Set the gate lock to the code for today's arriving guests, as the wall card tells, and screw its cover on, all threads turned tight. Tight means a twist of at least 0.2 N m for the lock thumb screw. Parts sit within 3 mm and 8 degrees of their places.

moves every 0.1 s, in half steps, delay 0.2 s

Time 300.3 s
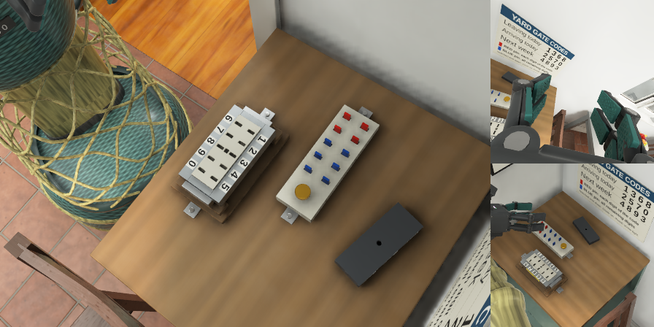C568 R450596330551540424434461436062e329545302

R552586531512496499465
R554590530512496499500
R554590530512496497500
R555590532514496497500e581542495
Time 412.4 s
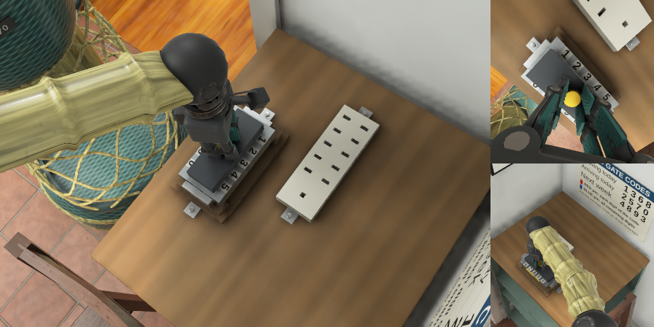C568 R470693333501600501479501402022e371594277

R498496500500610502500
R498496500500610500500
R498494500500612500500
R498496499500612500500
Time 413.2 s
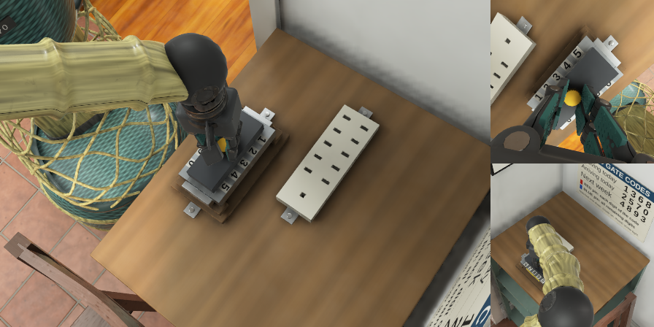C568 R470693333501600502404501529023e373574294

hold
hold
R498500499500502500516
hold
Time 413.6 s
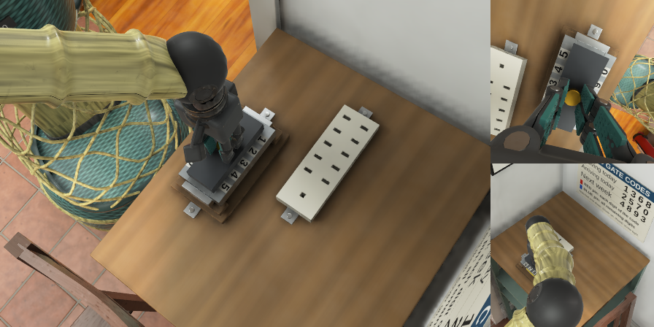C568 R470693333501600501414501551021e374569300

hold
hold
R502494500500500500532
R500480500
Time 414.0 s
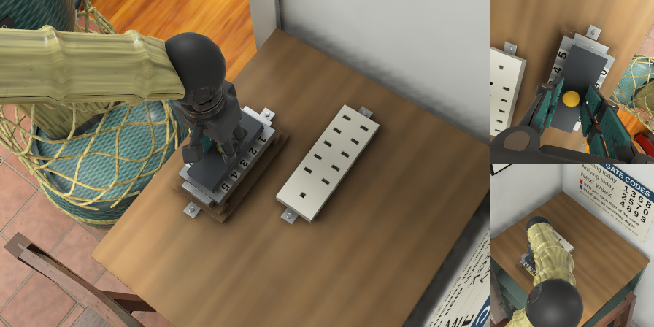C568 R469693333501600501415501552038e374568300

R500466500497496497500
R500458502492490485500
R499450502488484476500
R493444504485482473500
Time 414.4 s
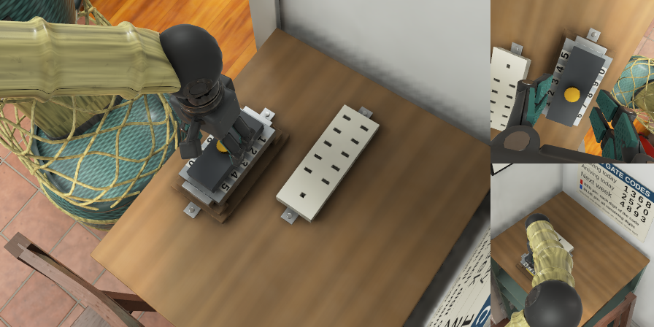C568 R469688332504600499413504550070e372567300

R488440503485482471500
R484444504485480471500
R482450504485480471500
R481458505485482471500e443446544
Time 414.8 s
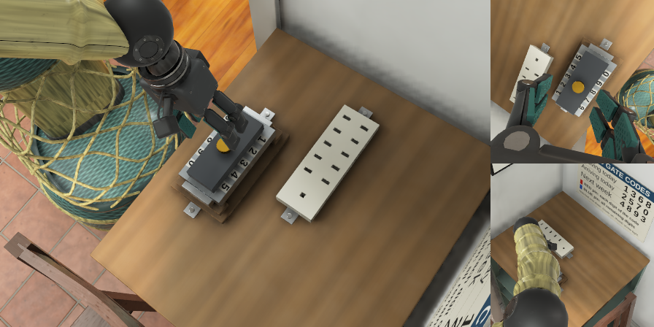C568 R468676333526596490411527536070e361554306

R483466506485482471500e450446559
R487474505485482473500e464444584
R489482505486484477500e475454576
R489492507492486481500e473508463
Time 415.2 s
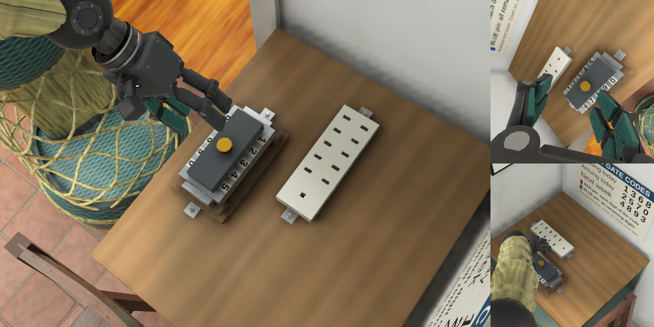C568 R464667334548586485416550519070e348542317

R495498503494490485500e469568353
R500498490495494487500e471600324
R500498492496496491500e483576383
R502496501e493532454
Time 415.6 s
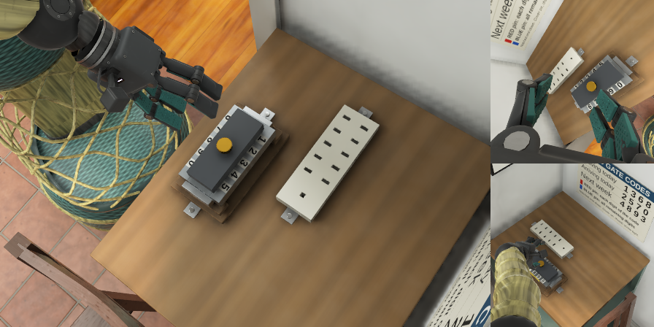C568 R462665335561578485422562508070e342543310

R504496507e499508488
hold
hold
hold
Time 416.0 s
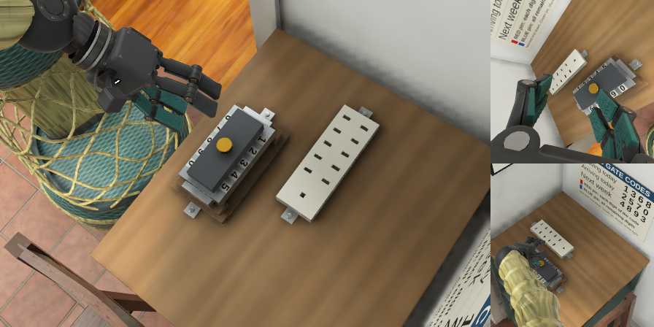C568 R462665335563576484424565505070e339553296

hold
hold
hold
hold
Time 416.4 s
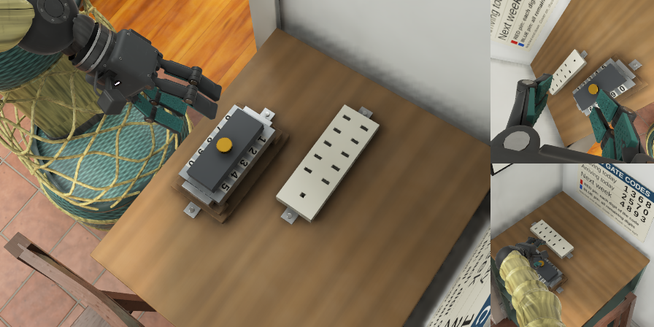C568 R462665335563576484424565505070e339553295

hold
hold
hold
hold
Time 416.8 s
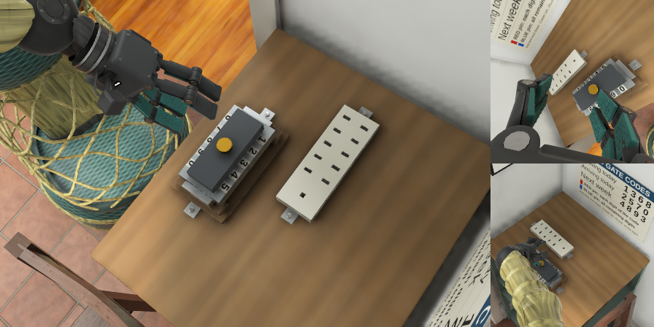C568 R462665335563576484424565505070e339553295

hold
hold
hold
hold
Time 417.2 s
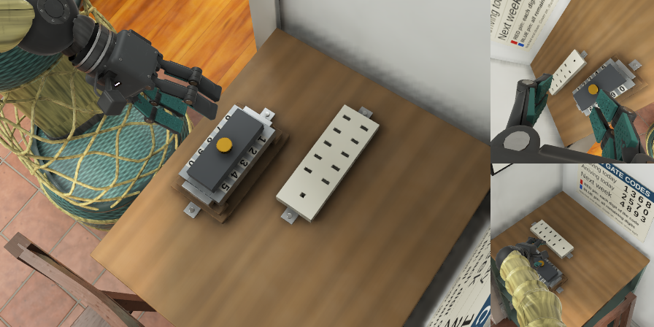C568 R462665335563576484424565505070e339553295

hold
hold
hold
hold
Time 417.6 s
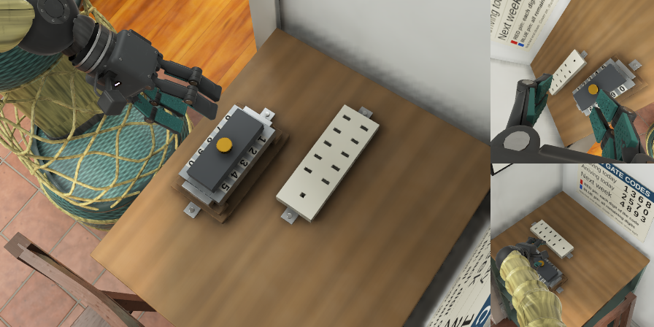C568 R462665335563576484424565506070e339553295

done
